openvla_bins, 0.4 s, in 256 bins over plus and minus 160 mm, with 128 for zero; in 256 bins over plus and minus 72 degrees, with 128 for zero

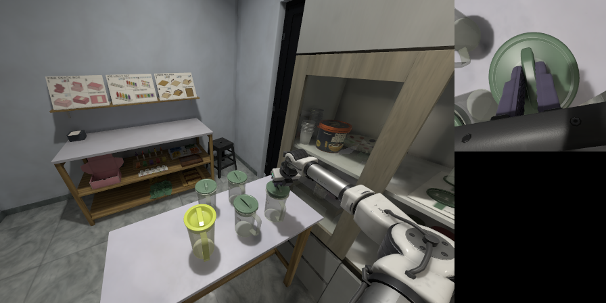R 242 154 783, -5 57 82, 99 -7 11, 14. Base. Head 14 29. Camera 1472, 0 -88 -48

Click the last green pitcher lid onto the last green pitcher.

128 145 137 128 128 128 0 128 128 128 128 128
